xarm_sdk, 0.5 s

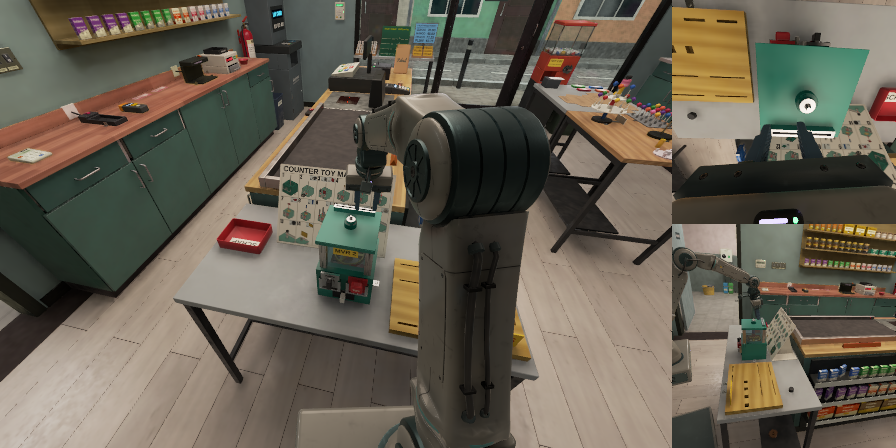R 593 51 283, 16 -2 -99, 12 99 0, 36. Base. Head -1 41. Camera 7 148 734, 75 -2 -66, -3 -100 0
arm.set_servo_cartesian([592.7, 51.1, 283.0, -179.8, 9.2, 173.2])
arm.set_gripper_position(280)
base.move(0.0, 0.0, 0.0)
head.move(-1.5, 41.5)

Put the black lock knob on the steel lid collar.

arm.set_servo_cartesian([605.6, -61.3, 241.3, -179.9, 7.0, 195.0])
arm.set_gripper_position(343)
head.move(-1.6, 41.5)
